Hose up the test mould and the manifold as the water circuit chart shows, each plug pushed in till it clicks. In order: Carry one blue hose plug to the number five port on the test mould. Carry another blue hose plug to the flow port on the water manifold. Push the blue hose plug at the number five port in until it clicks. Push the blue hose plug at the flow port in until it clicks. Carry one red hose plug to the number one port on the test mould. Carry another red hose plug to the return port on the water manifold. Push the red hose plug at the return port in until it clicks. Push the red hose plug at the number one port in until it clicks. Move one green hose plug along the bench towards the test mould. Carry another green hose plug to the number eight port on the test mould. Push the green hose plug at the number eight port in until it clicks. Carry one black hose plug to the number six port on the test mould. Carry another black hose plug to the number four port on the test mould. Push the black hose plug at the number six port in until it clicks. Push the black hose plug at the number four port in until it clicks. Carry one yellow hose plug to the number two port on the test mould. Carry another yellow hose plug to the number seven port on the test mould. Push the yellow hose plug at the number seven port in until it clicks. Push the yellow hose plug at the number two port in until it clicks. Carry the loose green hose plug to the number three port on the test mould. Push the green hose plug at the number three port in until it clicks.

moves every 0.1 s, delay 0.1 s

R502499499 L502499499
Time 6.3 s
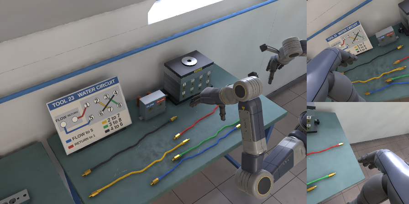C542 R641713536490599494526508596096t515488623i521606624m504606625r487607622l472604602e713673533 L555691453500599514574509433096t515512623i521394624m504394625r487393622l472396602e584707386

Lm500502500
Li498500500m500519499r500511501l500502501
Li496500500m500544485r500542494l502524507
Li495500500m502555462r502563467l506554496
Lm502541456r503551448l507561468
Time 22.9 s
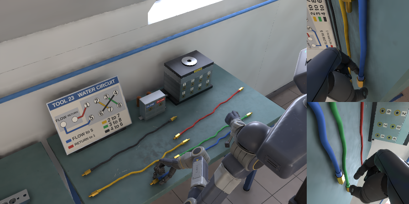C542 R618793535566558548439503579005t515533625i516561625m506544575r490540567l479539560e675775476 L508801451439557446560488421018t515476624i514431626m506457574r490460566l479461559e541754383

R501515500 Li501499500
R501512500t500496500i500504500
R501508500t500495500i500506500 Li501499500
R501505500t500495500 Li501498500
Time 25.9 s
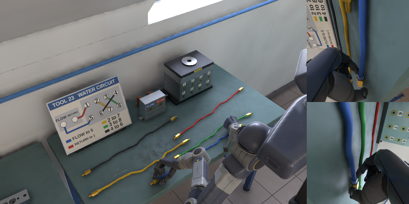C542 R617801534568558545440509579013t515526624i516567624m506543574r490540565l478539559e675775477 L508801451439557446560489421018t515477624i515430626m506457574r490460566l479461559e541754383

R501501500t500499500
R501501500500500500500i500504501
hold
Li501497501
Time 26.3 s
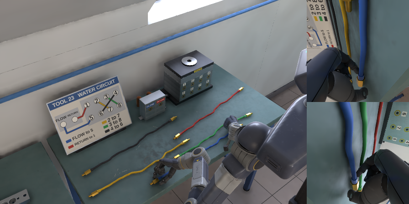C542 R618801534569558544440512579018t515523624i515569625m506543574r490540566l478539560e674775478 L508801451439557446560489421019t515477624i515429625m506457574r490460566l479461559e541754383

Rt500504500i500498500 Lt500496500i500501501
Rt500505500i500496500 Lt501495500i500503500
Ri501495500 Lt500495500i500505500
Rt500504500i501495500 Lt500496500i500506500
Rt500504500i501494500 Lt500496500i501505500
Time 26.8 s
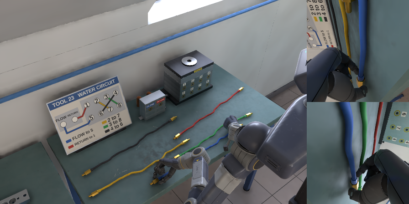C542 R618801535569558544440511579013t515527624i515568625m506543574r490540566l478539560e675775478 L508801452439557446560489421013t515472624i514431625m506457574r490460566l479461559e541754383

Rt500504500i501494500 Lt500496500i501506500
Rt500504500i501494500 Lt500496500i501508499
Rt500504500i501493500 Lt500496500
Rt500499500i501493499 Lt500496500i501508499
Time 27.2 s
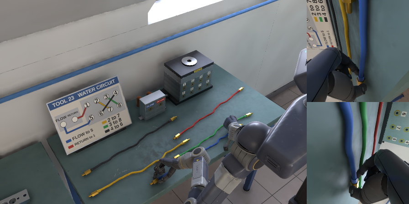C542 R618801535569558544440511579007t515531624i515563626m506543574r490540566l478539560e675775478 L508801452439557446560489421008t515468624i515434626m506457574r490460566l479461559e541754383

Rt501511496i502486495m500500499r500500499l501500499 Lt500495499i501508498
Rt503524491i505475489m500500497r500500497l501500497 Lt502483494i504521493m500500497r500500498l500499498
Rt504536484i506468483 Lt504471487i506532486r500500497l501500497
Rm500500497r500500497l501500497 Lt504468484i507534483m500500497l501500497
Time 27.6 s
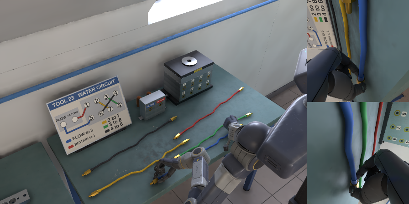C542 R618801535569558544440512579004t515532624i516559625m506544573r490540565l479539558e675775478 L508801452439557446560489421003t515465624i515437626m506457574r490460566l479461559e541754383

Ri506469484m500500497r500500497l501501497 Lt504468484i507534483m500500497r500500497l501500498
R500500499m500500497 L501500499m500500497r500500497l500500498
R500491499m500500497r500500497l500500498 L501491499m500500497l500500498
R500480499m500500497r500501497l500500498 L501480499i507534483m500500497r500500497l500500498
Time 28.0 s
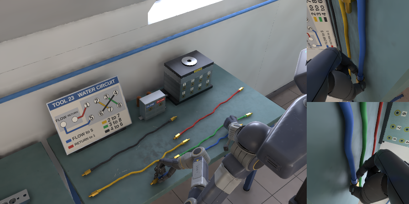C542 R618801535569558544440512579003t515533624i516559625m506544569r490540561l479540555e674775478 L508801452439558446560489421001t515463624i515438625m507456570r490460562l479461556e541754383

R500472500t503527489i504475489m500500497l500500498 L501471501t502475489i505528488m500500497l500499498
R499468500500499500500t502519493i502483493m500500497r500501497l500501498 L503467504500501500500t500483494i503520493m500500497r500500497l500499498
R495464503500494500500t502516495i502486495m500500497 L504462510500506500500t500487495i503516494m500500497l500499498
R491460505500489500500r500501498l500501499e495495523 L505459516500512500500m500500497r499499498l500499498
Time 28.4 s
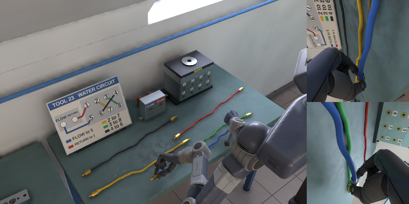C542 R617790535568558544439512578003t515533624i516559625m507544566r490541558l479540552e673774484 L509790452439558446559488420001t516464624i516438626m507456566r491460559l479460553e539753383

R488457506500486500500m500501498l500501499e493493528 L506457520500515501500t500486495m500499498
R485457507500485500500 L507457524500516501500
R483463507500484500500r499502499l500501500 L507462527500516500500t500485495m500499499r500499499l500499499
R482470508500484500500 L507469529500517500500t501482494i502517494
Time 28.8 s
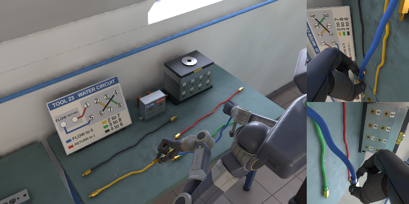C542 R611772538558558557425512565004t516533624i516560625m507545563r490542556l478541551e670771495 L510772461429558460541488410003t516465624i517439625m507455563r490459557l478459551e533749386

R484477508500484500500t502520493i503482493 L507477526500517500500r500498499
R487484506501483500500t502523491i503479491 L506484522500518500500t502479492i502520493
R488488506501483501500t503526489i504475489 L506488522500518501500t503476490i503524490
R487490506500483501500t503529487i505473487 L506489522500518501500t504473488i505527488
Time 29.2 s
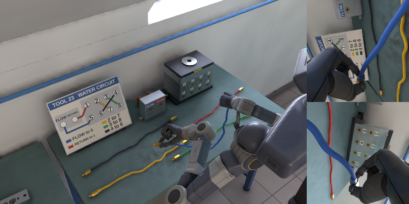C542 R603762541545558568413512547004t516533624i517560625m507545563r490543556l478542551e668769502 L512762473422558477520488403003t515465624i516439625m507455563r490458556l478458551e528745390

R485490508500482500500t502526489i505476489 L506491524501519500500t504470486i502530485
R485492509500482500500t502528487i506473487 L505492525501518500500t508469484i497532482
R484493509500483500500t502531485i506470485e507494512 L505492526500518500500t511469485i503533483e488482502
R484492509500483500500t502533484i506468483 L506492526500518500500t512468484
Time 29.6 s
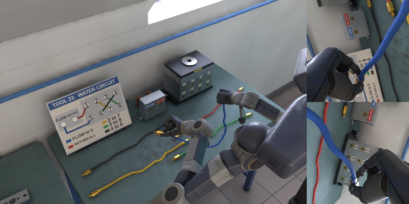C542 R595758545522558579403512519003t517534624i516559625m507545563r490543556l478542551e671767505 L515758485418557502489488401001t510463623i518440626m507455562r490457556l478458550e524739389

R485492508500482500500t502532484 L506492526500518499500i505532484
R486493508499483501500i506468483 L506492525501519499500
R485492509499483501500 L505492525501519500500
R484492509500482500500 L505492525500518500500
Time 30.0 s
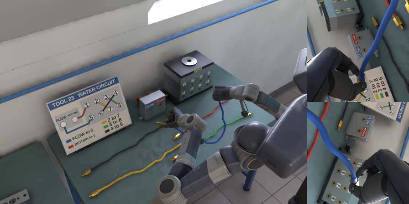C542 R587754550502558582401512493002t517534624i517559625m507545563r490543556l478542551e673764510 L517754498422558524463488408002t518464624i516440625m507455562r490457556l478458550e519731391

R485493509500482500500 L505493526500518500500
R485494509500483501500 L504494526500519500500t501468484
R486496510500483501500 L503496524500519500500e488463510
R487500510500483500500 L503499521501519499500
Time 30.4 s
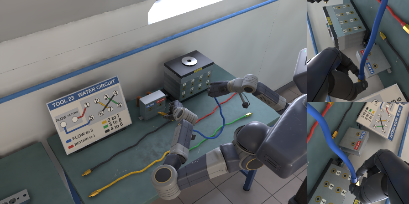C542 R580752553483558580405513470002t517534624i516559625m507545563r490543556l478542551e675759517 L519752509430558542442488420001t520464624i516440625m507455562r490457556l478458550e514719395

R488503509500483500500 L501502519501517499500
R489506510500485501500 L499504519500515500500e495475518
R486515514499490501500 L496512523500510500500t500470485i506530485e497500521
R483526516t501530486i505470485 L495523527t498477491i504522491r500499499
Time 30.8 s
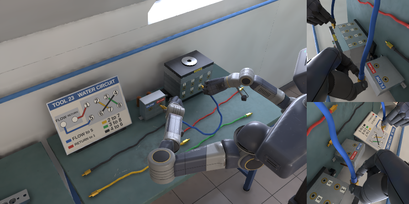C542 R572753558461558572417512446002t517534624i516559625m507545563r490543556l478542551e678754523 L519752521445558561421488440002t520464624i516440625m507455562r490457556l478458550e510705401

R483534516t500524490i504475489 L494530524t497486495i503515495m500500499
R487537515t501527488i505472487e494502496 L492532518t497482493i503518493
R490538514t502531485i506469484e495502497 L491534514t499478491i502522491m499500500
R491539513t502532484i506468483e493503497 L491534514t502475489i504525489m500500501
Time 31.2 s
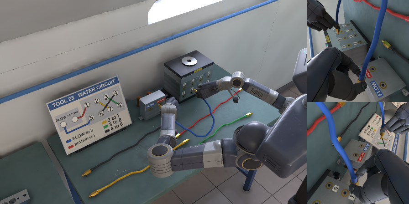C542 R565767566459559570419512443003t517534624i516560625m507545563r490543556l478542551e675755523 L516764531448558562419488443003t516465624i517439626m507455562r490456555l478458550e511713411

R491539513e490503498 L491533514t503472487i505529487
R491536513e489500500 L491531513t504469485i506531485
R493529510 L493526510t504468484i507533483
R496520507501500500500 L496518507
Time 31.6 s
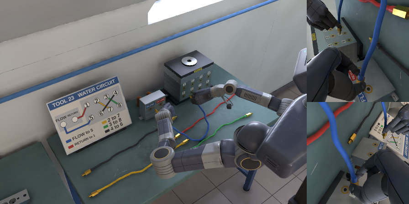C542 R561782572459558570419512443002t517534624i516559625m507545563r490543556l478542551e671756522 L512778537448558562419488443002t516464624i515439625m507455562r490456555l478458550e514725418

R499510503t501529487i506470485 L499508503t504470486i506531485
Rt500522491i504477490m500501499l500500499 Lt502478491i504523490m500500499
Rt498514495i502485494 L501498499t502486495i503515495
hold
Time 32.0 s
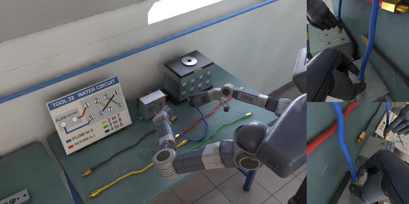C542 R559790575459558570419512443003t517534624i516559625m507545563r490543556l478542551e669756522 L510785540448558562419488443002t516464624i515439625m507455562r490456555l478458550e517731420

hold
Rt500515495m500499501 Lt501485495m500500501
R500499499
L501498499
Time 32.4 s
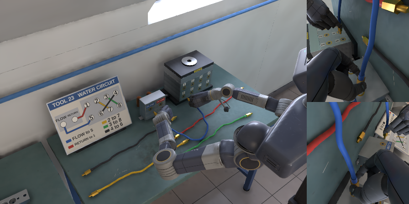C542 R559790575459558570419512443004t515533624i516560625m507546562r490544555l478542550e669756522 L510785540448558562419488443003t516465624i517439626m507455562r490456555l478458550e517731420

R500498499
hold
hold
hold
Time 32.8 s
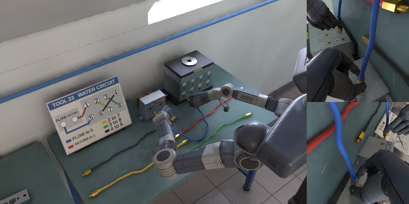C542 R558789574459558570419512443004t515533624i516560625m507545563r490544555l478542550e669756522 L510784540448558562419488443003t516465624i517439626m507455563r490456555l478458550e517731420

R496500503498501499500 L498498506498500499500
R491501507497501498500 L495497512497500498500
R488501509497501498500 L495497514496501497500
R490501508497501498500 L496498512496501497500
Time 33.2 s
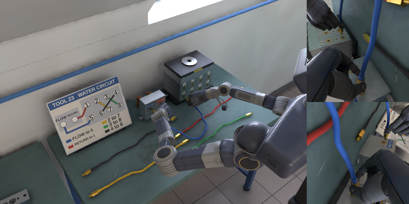C542 R556790577461561569419512443004t515533624i516560625m507545563r490544555l478542550e666754524 L508784543449561561418488443003t516465624i517439626m507455563r490456555l478458550e517730423

R494499503 L498498507
hold
hold
R502499499
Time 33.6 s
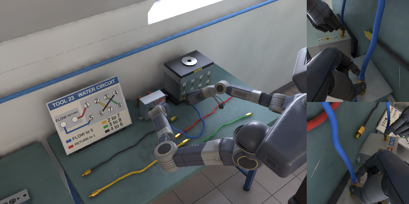C542 R553790578462563568418512443004t515533624i516560625m507545563r490544555l478542550e662751526 L507784546451564559418488444003t516465624i517439626m507455563r490456555l478458550e518730428

hold
hold
hold
Lt502484494
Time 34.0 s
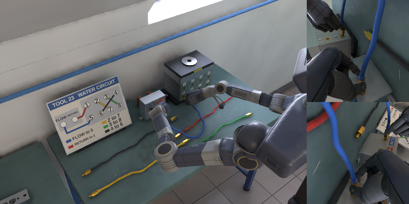C542 R553790578462563568418512443004t515533624i516560625m507545563r490544555l478542550e662751526 L507784546451564559418488444003t516465624i517439626m507455563r490456555l478458550e518730428

L501500498
hold
L501499499
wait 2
R501499501 L500498500
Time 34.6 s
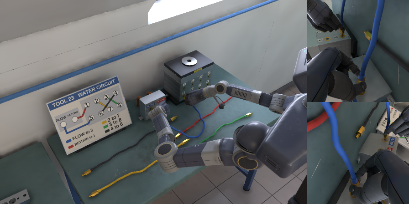C542 R553790578462563568418512443004t515533624i516560625m507545563r490544555l478542550e662751526 L507784546451564559418488444003t516465624i517439626m507455563r490456555l478458550e518730428

R501499502 L498498500
R502499502 L498498499
R502499502t501516494i502486495l501500501 L498499499
R502499503 L498499500
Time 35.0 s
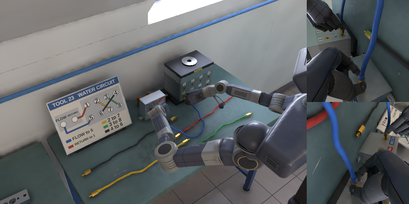C542 R553790579462563568418512443004t515533624i516560625m507545563r490544555l478542550e661751526 L506784546451564559418488444003t516465624i517439626m507455563r490456555l478458550e518730428

R501499502 L498499500
R500499502 L499499501
R499499501 L499499501e500496506
L500499501e500496505
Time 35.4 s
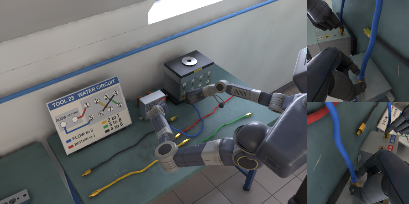C542 R553790581462563568418512443004t516533624i516560625m507545563r490544556l478542551e661750526 L505784547451564559418488444003t516465624i517439626m507455563r490456555l478458550e519731429

Le501500504
L501498500500499500500t503483494i502517494
hold
L501499499500500500500t502485495i501516495
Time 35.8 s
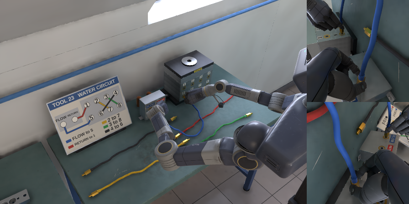C542 R553790581462563568418512443004t516534624i516560625m507545563r490544556l478542551e660750526 L504784547451564559418488444003t516465624i517439626m507455563r490456555l478458550e518729430

hold
hold
R500499502t501517495i503484495 L498499501t502484494i503517494
R499499505t501518494i503483494 L496499503t502483493i503518493
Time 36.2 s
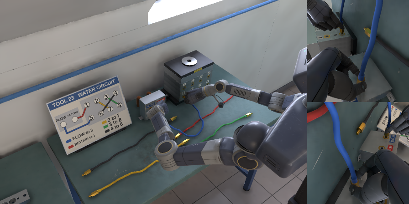C542 R553790581462563568418512443004t516534624i516560625m507545563r490544556l478542551e660750526 L505784547451564559418488444003t517465624i515439626m507455563r490456555l478458550e518729429

R499498507 L494499504t503478491i504522491r500500501
R498498508t501521492i504478492 L492499505t503475489i505525489
R498498510t501525490i504474489 L491499506t503471487i506528487
R498499510t502529487i503471486 L492499505t503468484i506532484
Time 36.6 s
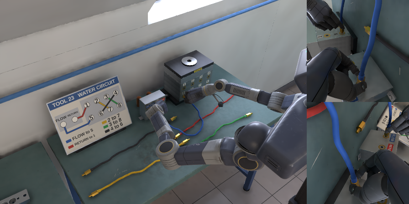C542 R553790582462563568419512443003t516534624i518560626m507545563r490544556l478542551e659749527 L503784548451564559418489445002t517464624i515439625m507455563r490457556l478458550e519730432

Rt503532485i500468483 L492499504t503465482i508535482
Rt505534482i504465480 Lt503463480i508536480
R499499507t506536481i506463479 L493499503
hold
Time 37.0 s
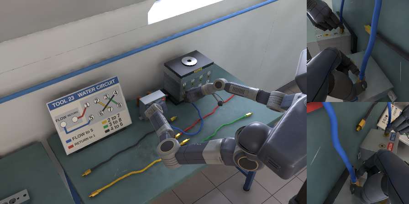C542 R552790583462563567419512443002t515535623i517560626m507545563r490544556l478542551e657748527 L503784549452565559417489445001t518464624i516440625m507455563r490456556l478458550e520730433

hold
R500498505t505532484i506467483 L494499502t501468484i507533483
R501499501t504528487i505471486 L497499500t500472487i505529486
R501499500t502514495i502485495 L498500499t500486495i503515495
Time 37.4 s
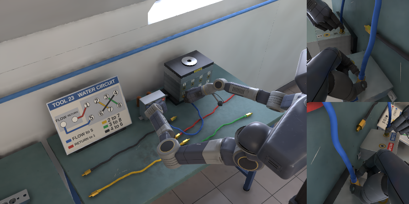C542 R552790583462563567419512443002t516535623i516560625m507545563r490544556l478542551e657748527 L503784549452565559417489445001t518464624i516439625m507455563r490456556l478458550e520730433

R501499501t501500500i501500500 Lt501500500i499500500
Rt500499500i500502500 Lt500501500i499499500
Rt500498500i500503500 Lt500503500i499498500
Rt500497500i500503500 L500499500t500504500i500498500
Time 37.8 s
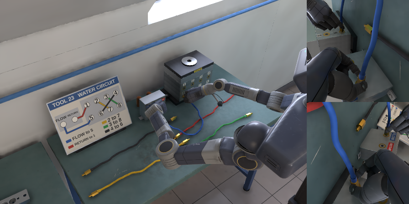C542 R552790583462563568419512443004t516533624i517561626m507545563r490544556l478542551e658748527 L503784549451564559418489444004t519465624i516437626m507455563r490456556l478458550e519730432

Rt500495500i500503499m500499503r500498502l500499502 Lt499506500i500497499m500501503r500502502l500501502
Ri499503499m500499506r500499504l500499503 Lt498505500m500501504r500501503l500501503
Ri499501500r500499504l501498506 Lt497503500m500500506r500502506l501502506
R503500496501500501500m500500506r501497504l500499504 L504500496501500501500i500501500m499500506r500500504l501501503
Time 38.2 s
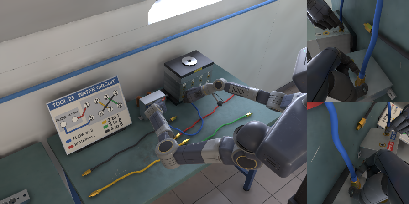C542 R552790584462563568418512444010t516530624i516565625m507544564r490542557l478541552e658748527 L502784549451564559418488444010t518470624i516434625m507456564r490458557l478459551e519730432

R505502492502499502500m500500502r500497504l500500503 L507501493503500502500m499500506r500500504
R506502490503499502500t499499501m500500502r500498504l500500502 L509502492504500503500m500501505r500500502l500500502
R505501489503499502500m499500502r500500502 L508502492504500503500r500500502
R504500492502500502500r500500502 L506501494503500502500m500500502r500500502
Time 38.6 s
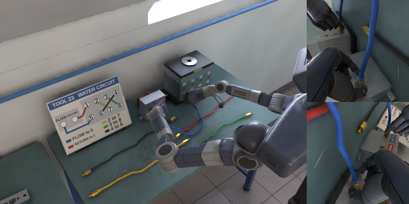C542 R553791581460560569419512443012t515528624i516566626m507544570r490539563l478540557e661751525 L504785547449560561418488443011t516472624i516434625m506456572r490458563l479460556e519732428

R502500496501500501500m500500502l501500501 L504500497i499500500l500500502
Rm500500502r500500502 Lr500501501
Rt500502500i499498500m500500502r500501502l501499502 Lt499501500r500501502l501501502
Rt500506500i500494500r500501501l500499501 Lt499497500i500504500r500501501
